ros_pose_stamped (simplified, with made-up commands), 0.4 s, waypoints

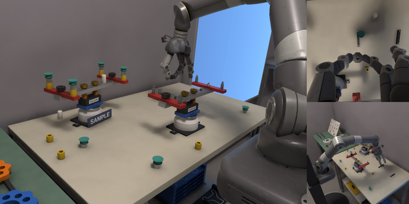R 654 -253 149, 16 -2 -99, -10 -99 1, 22, tips 0 -24 175, 30 95 176, 0 21 178, -30 95 176. Base. Camera -74 634 428, 64 -68 -34, -71 -70 6
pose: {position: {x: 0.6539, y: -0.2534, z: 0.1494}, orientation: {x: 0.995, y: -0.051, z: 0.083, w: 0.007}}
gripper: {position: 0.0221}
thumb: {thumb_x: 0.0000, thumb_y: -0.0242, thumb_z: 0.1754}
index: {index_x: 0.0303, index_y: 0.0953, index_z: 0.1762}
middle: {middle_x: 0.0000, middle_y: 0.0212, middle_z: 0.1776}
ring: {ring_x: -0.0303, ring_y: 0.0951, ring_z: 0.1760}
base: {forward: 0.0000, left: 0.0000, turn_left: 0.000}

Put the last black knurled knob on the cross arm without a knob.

pose: {position: {x: 0.5886, y: -0.2508, z: 0.1917}, orientation: {x: 0.992, y: 0.100, z: 0.077, w: -0.008}}
gripper: {position: 0.0071}
thumb: {thumb_x: 0.0000, thumb_y: -0.0127, thumb_z: 0.1714}
index: {index_x: 0.0303, index_y: 0.0945, index_z: 0.1766}
middle: {middle_x: 0.0000, middle_y: 0.0048, middle_z: 0.1709}
ring: {ring_x: -0.0303, ring_y: 0.0940, ring_z: 0.1764}
base: {forward: 0.0000, left: -0.0001, turn_left: 0.000}
